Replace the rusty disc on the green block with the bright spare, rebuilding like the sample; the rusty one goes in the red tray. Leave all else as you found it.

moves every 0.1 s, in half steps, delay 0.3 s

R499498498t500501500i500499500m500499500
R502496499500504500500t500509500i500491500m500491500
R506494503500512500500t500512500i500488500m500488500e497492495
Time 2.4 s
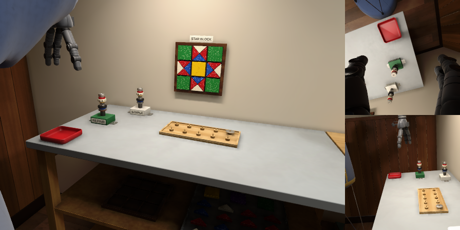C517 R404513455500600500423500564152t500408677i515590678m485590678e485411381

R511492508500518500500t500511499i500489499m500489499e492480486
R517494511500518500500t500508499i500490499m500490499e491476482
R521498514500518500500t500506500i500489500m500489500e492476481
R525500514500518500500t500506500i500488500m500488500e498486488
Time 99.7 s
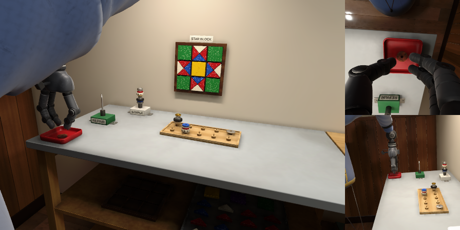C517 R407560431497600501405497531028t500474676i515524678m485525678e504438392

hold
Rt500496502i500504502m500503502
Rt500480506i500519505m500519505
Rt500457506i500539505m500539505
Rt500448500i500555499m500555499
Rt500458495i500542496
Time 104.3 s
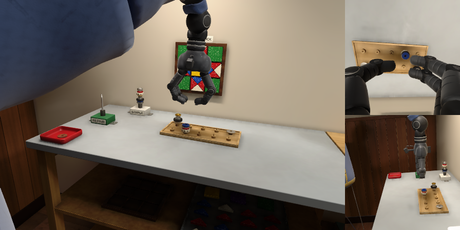C517 R518543441496600501406496534027t500474659i515524660m485524660e557431340

R578504506
R576504507e508508494
R574510506e506510499
R571514505501502497500e509516500
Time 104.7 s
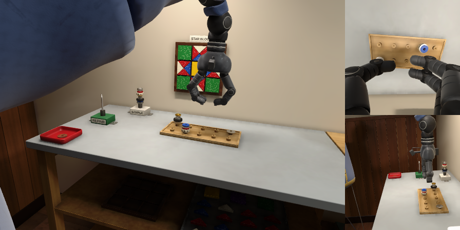C517 R535543442496600501406496534027t500474659i515524660m485524660e560433337

R562520505e511522503
R545524503e510522506
R523524501e508520507
R505520502e506516506
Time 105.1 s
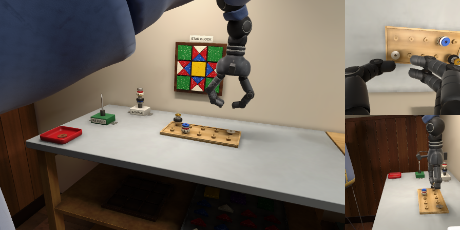C517 R551546444497600501406497535027t500474659i515524660m485524660e561435336

R498512501
hold
hold
hold
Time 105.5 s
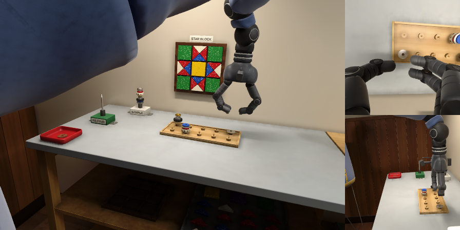C517 R556551444497600501406497535027t500474659i515524660m485524660e563438337

hold
hold
R496498500
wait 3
R497504499
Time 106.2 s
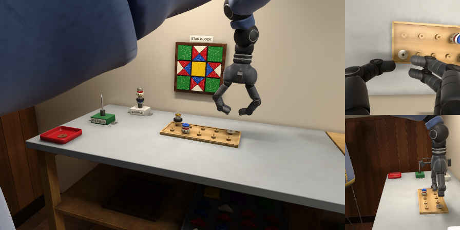C517 R556552444497600501406497535027t500474659i515524660m485524660e563438337

R496514500
R496530502
R498540501
R498550501
R497554499
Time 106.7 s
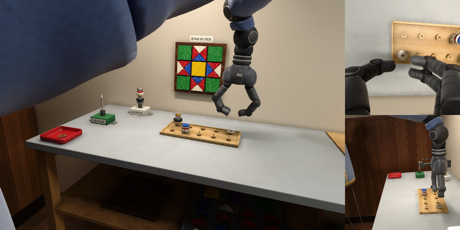C517 R556553444497600501406497535027t500474659i515524660m485524660e563439337

R496546500
R497532499e505522509
R497520499e501512506
R497512499
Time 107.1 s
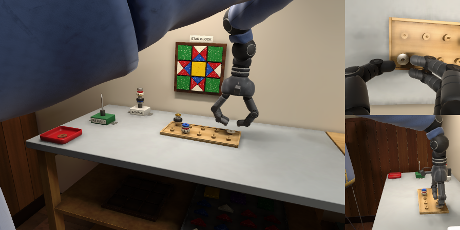C517 R556564445497600501406497535027t500474659i515524660m485524660e565446339

hold
hold
hold
hold
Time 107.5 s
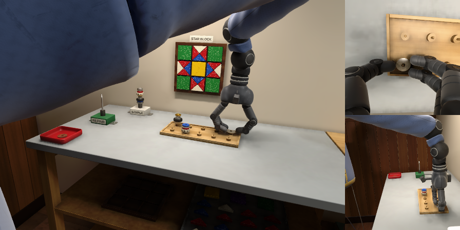C517 R556570445497600501406497535027t500474659i515524660m485524660e566448340

Rt500503500i500495500m500495500
Rt500504500
Rt500504500i500495500m500494500
Rt500500499i500494500m500498500
Ri500499499m500499499
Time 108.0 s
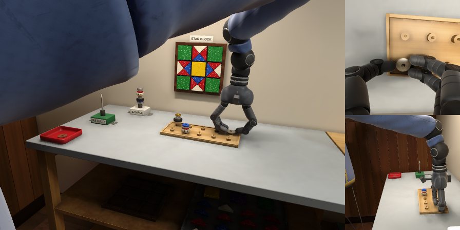C517 R556570445497600501406497535023t500476659i515522660m485522660e566448340

Rt500501499i500499499m500498499
hold
R498496501t500502500i500499500m500498499
R498492501
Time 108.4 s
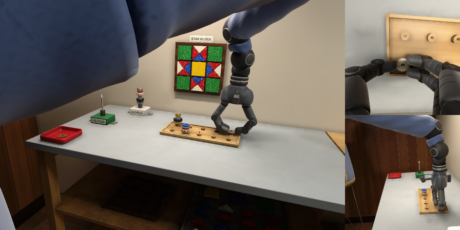C517 R556570445497600501406497535019t500477658i515518660m485519660e566448340

R497488499
R497480499i500498499m500498499
R496470500
R492460502t500502499
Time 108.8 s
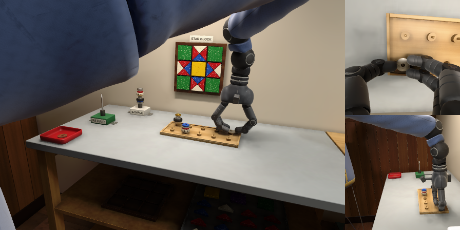C517 R556569445497600501406497535018t500478658i515518660m485519660e566448340

R478446505
R459438508
R435434514m500498500e475466516
R416438518e469466523
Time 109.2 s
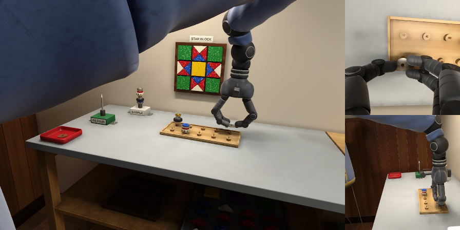C517 R555563445497600501406497535017t500478658i515517660m485518660e565445339

R405444522e466472530
R399452523t500502500e466478534
R397460524i500498500m500498499e465482537
R393462526e464484540
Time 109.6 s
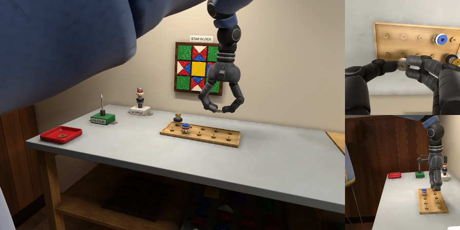C517 R541550448498600501406497535016t500478658i515517660m485517660e560438341

R391466525t500503499m500497499e462488543
R392470524e460490544
R391474525i500498499e448474542
R391476525e436462541
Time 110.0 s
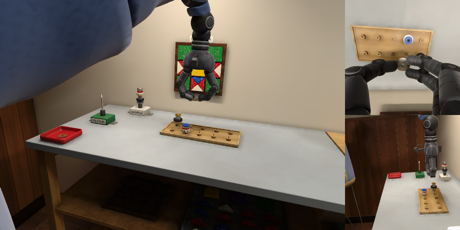C517 R519542453498600501406498535016t500479659i515517660m485517660e552432348

R390478523e439472542
R390480523e448490546
R391484525e450498547
R391486525e449500548
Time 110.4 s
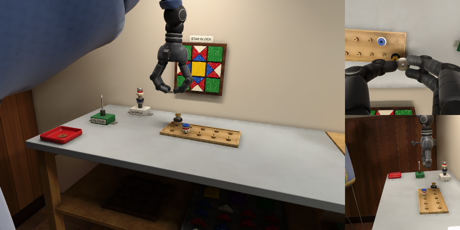C517 R496537458498600501406498535016t500479659i515517660m485517660e540426357

R389488526e445502550
R389490526e442504549
R388494524e439508551
R388498524e436510550
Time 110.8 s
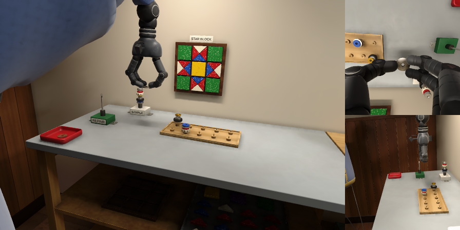C517 R473534463498600501406498535016t500479659i515517660m485517660e528423367

R391502525e434512551
R394510523e435516548
R408516520e446520543
R426522515e456522537
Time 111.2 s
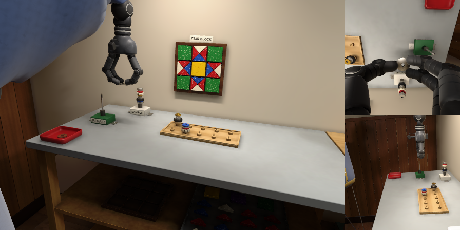C517 R450533468498600501406498535016t500479659i515517660m485517660e514424377

R454526511e476522527
R475528504
R491522500501500502500
R496514497
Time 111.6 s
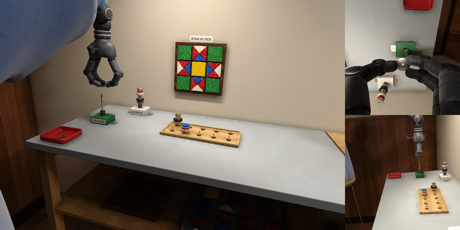C517 R432537472498600501406498535016t500479659i515517660m485517660e501426386

R499506498
R499502498
hold
hold
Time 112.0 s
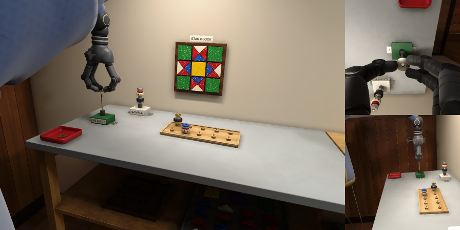C517 R430542473497600501406497535016t500479659i515517660m485517660e500430389

hold
hold
hold
R501498497
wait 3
R498504501
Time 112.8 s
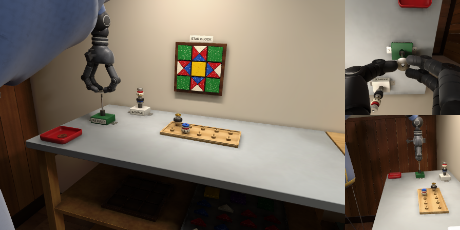C517 R430542473497600501406497535016t500479659i515517660m485517660e501430389

R498510501
R497512499
R497512499
R499520498
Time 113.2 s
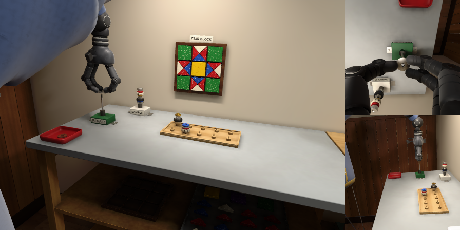C517 R430543473497600501406497535016t500479659i515517660m485517660e501430389

R499530498
R499542498
R499550498e503530514
R499548498
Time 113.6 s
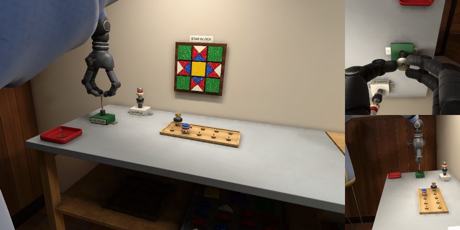C517 R430547473497600501406497535016t500479659i515517660m485517660e501433390

R499538498
R499526498
R499518498
R499510498
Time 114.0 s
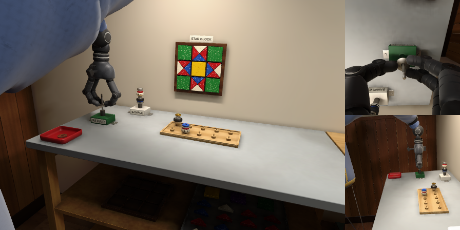C517 R430558473497600501406497535016t500479659i515517660m485517660e502438393

R499506498
hold
hold
R497500499t500502499
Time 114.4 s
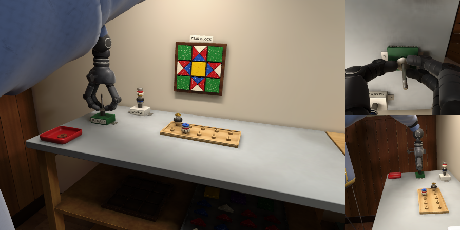C517 R430561473497600501406497535015t500479659i515517660m485517660e502441394

Rt500501500i500499500m500499500
Rt500499500i500501500m500501500
Rt500498500i500503500m500502500
Rt500496500i500504500m500504500
Rt500495500i500505500m500505500
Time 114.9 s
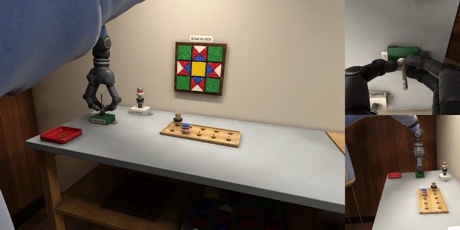C517 R430561473497600501406497535016t500479658i515517660m485517660e502441394

Rt500497500i500505500m500505500
hold
hold
hold
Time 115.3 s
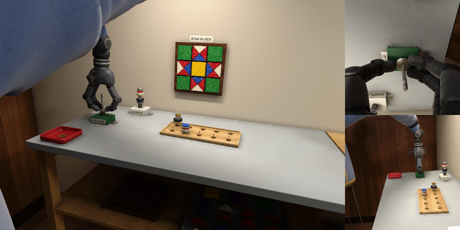C517 R430562473497600501406497535023t500475658i515521660m485521660e502442394

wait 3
R499496498
R499494498
R499490498
R499484498
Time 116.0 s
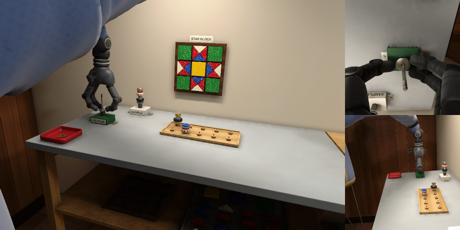C517 R430562473497600501406497535028t500474658i515524660m485524660e502442394

R499478498
R499474498
R500476500
R500484500
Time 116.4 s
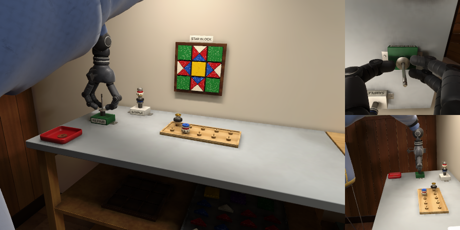C517 R430559473497600501406497535028t500474658i515524660m485524660e503441394

R497492499
R497496499
hold
hold
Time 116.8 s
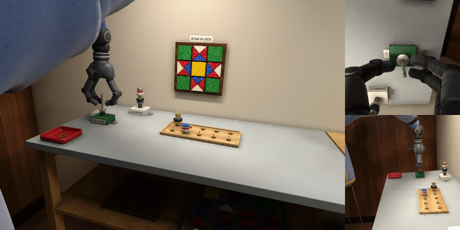C517 R430556473497600501406497535028t500474658i515524660m485524660e502438393

Rt500498503i500502502m500503502
Rt500488512i500516513m500516513
Rt500461521i500540520m500540520
Rt500447516i500551515m500550515
Rt500455505i500543504m500542504
